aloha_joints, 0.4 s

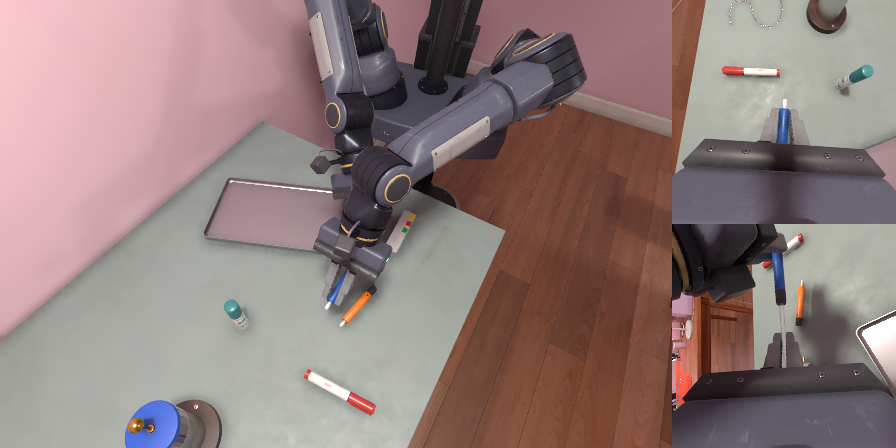R joints -15 41 3 100 127 -5 80, 591 -1 130, 58 41 -71, -12 -81 -57, 6. L joints -10 67 26 48 123 -52 33, 729 -16 131, 50 -13 -86, -16 -98 6, 14. Torso joints 481. Camera 954 82 682, -53 -22 -82, -37 93 -1
[-0.182, 1.166, 0.460, 0.844, 2.151, -0.903, 0.574, 0.13, -0.258, 0.708, 0.056, 1.747, 2.215, -0.084, 1.396, 0.05, 0.481]

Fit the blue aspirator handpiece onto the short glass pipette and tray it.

[-0.181, 1.164, 0.463, 0.849, 2.156, -0.911, 0.574, 0.00, -0.242, 0.720, 0.069, 1.723, 2.212, -0.091, 1.387, 0.00, 0.481]
